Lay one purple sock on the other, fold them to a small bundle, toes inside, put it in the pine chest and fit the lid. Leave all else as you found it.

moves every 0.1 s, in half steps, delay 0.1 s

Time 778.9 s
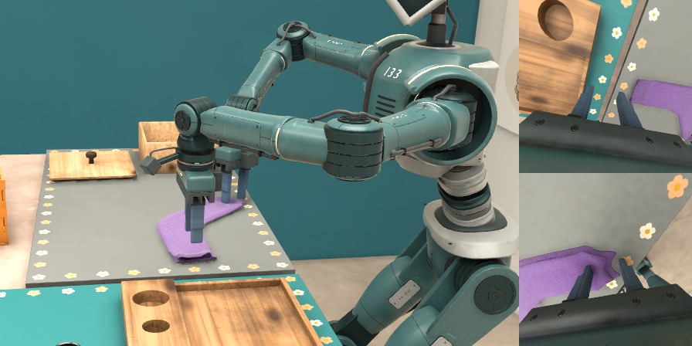C517 R492651687496600495562507578046e526563750 L478629573499600503473496596041e539572527

R500508500
hold
hold
R495508491500500500460
R489508485500500500460
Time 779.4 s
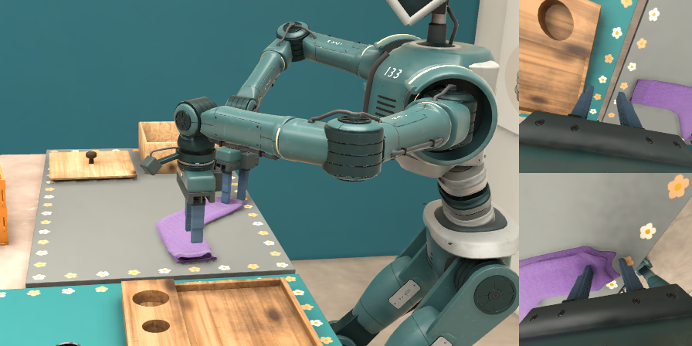C517 R492651686496600495562507578042e525563749 L478629573499600503473496596041e539572527

R486508482498500501460
R486508483498500501467
R490508489
R496510493
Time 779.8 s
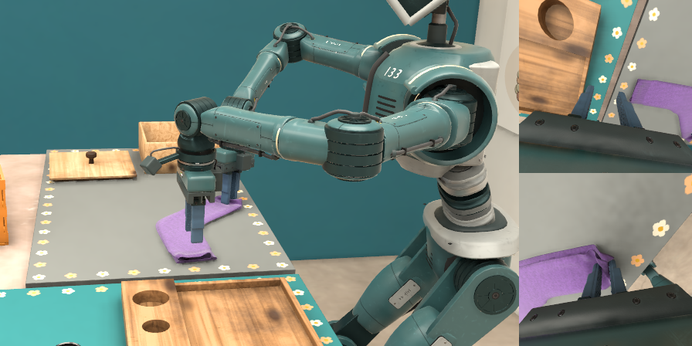C517 R489651683495600494562508578008e523564746 L478629573499600503473496596041e539572527

R499510498501500497500
hold
hold
hold
R494490494502496499500
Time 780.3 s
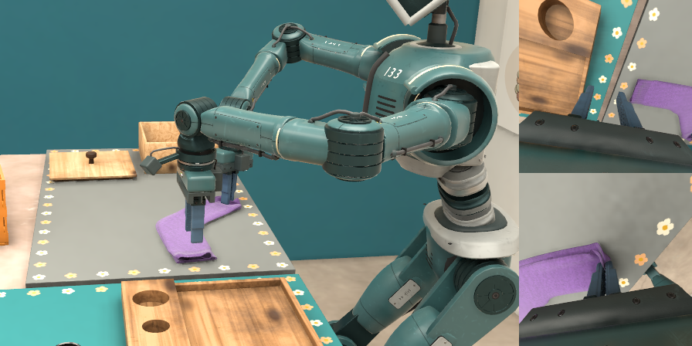C517 R488651682495600494562507578004e523564746 L478629573499600503473496596041e539572527

R486470483502490499500
R479446473502486499500
R474434466501484497500
R467434458501480497500
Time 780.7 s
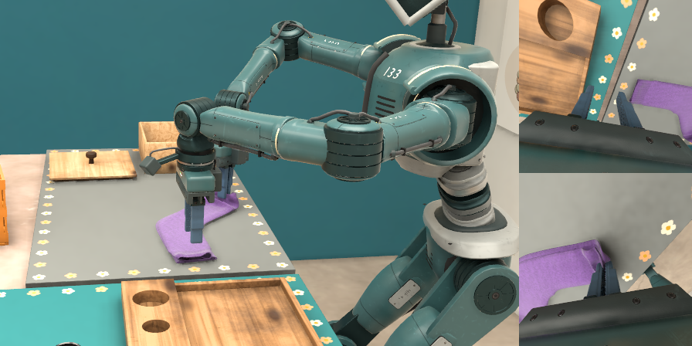C517 R485643678496600495556506583004e521560741 L478629573499600503473497596041e539572527

R464442453502478499500
R458452448504478499500
R454462443504478499500
R456472436504476499500
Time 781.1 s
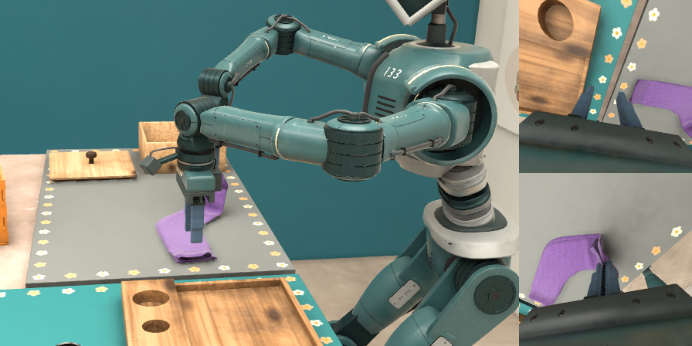C517 R478632669498600496544504590004e517557733 L478629573499600503473497596041e539572527

R461482431504474499500e476498419
R472500427502472499500
R482516424501468502500
R491532425501468502500
